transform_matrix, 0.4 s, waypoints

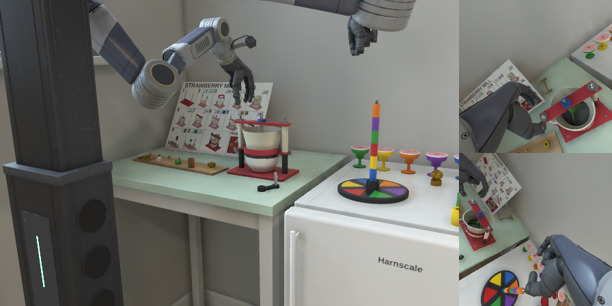R 543 -341 1205, 0 0 -100, 91 42 0, 21, tips 16 22 106, 17 72 108, 6 43 74, -10 40 66, -21 39 60. L 565 13 1085, 1 -1 -100, -100 2 -1, 42, tips 15 -18 125, 23 -75 125, 6 -75 125, -10 -40 66, -21 -39 59. Base. Camera -564 -654 1218, 82 53 -23, 53 -85 -3
right matrix: -0.425 0.905 0.002 0.543 0.905 0.425 -0.001 -0.341 -0.002 0.001 -1.000 1.205; gripper: 0.021; thumb: 0.016 0.022 0.106; index: 0.017 0.072 0.108; middle: 0.006 0.043 0.074; ring: -0.010 0.040 0.066; little: -0.021 0.039 0.060
left matrix: -0.017 -1.000 0.011 0.565 -1.000 0.016 -0.012 0.013 0.012 -0.012 -1.000 1.085; gripper: 0.042; thumb: 0.015 -0.018 0.125; index: 0.023 -0.075 0.125; middle: 0.006 -0.075 0.125; ring: -0.010 -0.040 0.066; little: -0.021 -0.039 0.059
base: 0.000 0.000 0.000

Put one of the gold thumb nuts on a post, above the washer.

right matrix: -0.424 0.906 0.002 0.543 0.906 0.424 -0.001 -0.340 -0.002 0.002 -1.000 1.205; gripper: 0.022; index: 0.017 0.073 0.108; middle: 0.006 0.044 0.074; little: -0.021 0.039 0.059
left matrix: -0.017 -1.000 0.009 0.550 -1.000 0.017 -0.011 0.169 0.011 -0.009 -1.000 1.034; thumb: 0.016 -0.018 0.125
